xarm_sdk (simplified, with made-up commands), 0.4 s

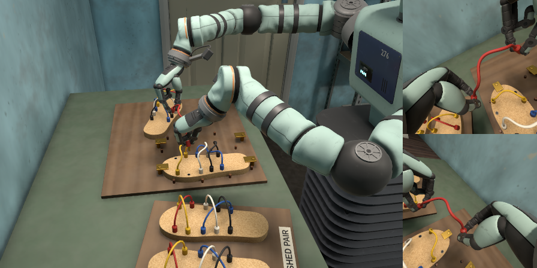R 635 -23 193, -13 24 -96, 93 37 -4, 1, tips 16 29 104, 15 48 106, 5 38 53. L 603 85 157, -3 -32 -95, -98 -17 8, 0, tips 13 -31 104, 13 -49 105, 5 -37 55. Base. Camera 650 758 632, -10 -82 -56, -99 12 0
right.set_servo_cartesian([635.2, -22.7, 192.8, -177.8, -15.6, 111.4])
right.set_gripper_position(8)
right.move_thumb(15.6, 29.3, 104.2)
right.move_index(14.9, 47.8, 105.6)
right.move_middle(5.3, 37.6, 52.6)
left.set_servo_cartesian([603.1, 85.3, 157.1, 174.9, -18.2, -78.6])
left.set_gripper_position(0)
left.move_thumb(12.7, -31.0, 104.4)
left.move_index(13.2, -49.3, 104.9)
left.move_middle(5.4, -37.2, 55.2)
base.move(0.0, 0.0, 0.0)

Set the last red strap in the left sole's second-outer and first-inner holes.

right.set_servo_cartesian([636.0, -20.7, 137.7, -179.3, -32.8, 111.5])
right.set_gripper_position(0)
right.move_thumb(16.7, 42.5, 99.8)
right.move_index(16.2, 33.2, 99.6)
right.move_middle(5.2, 37.1, 53.4)
left.set_servo_cartesian([603.4, 75.5, 119.3, 176.3, -31.6, -78.2])
left.move_thumb(13.7, -44.0, 99.8)
left.move_index(15.2, -36.5, 100.1)
left.move_middle(5.4, -37.2, 53.6)
